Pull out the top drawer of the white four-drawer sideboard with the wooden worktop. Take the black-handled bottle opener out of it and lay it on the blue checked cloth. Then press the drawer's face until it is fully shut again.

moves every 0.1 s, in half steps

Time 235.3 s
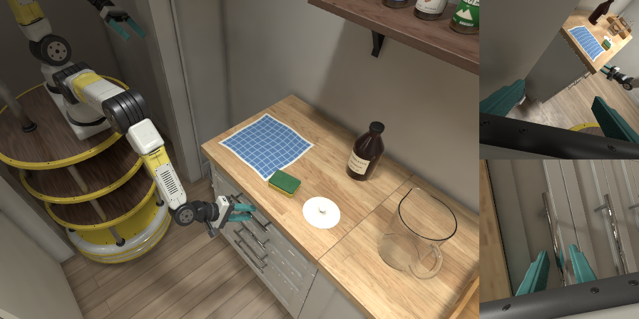C548 R508746407582550528459585467034e420637424 L387663577569557455474462411110e294563564

hold
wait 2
R498496501
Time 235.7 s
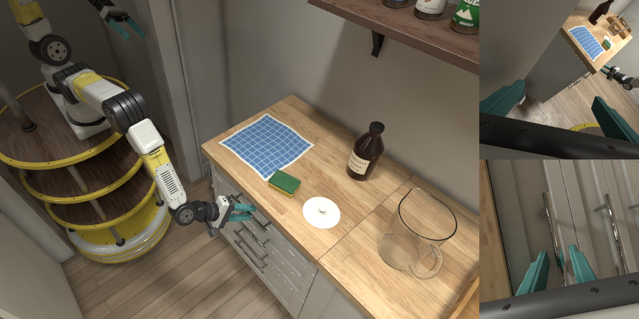C548 R508746407582550528459585467034e420637424 L387663577569557456474462411110e294563564

R496494501
hold
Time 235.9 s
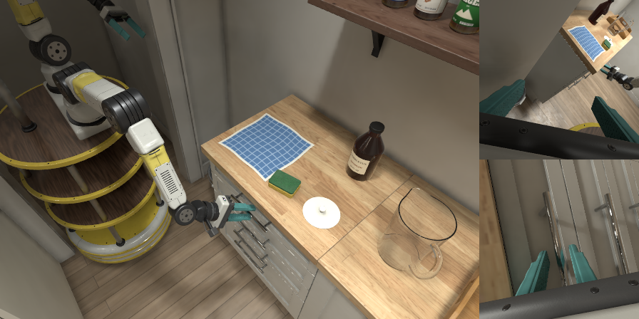C548 R507745408582550528459585467034e420637424 L387663577569557455474462411110e294563564

hold
R498498499500500500466
hold
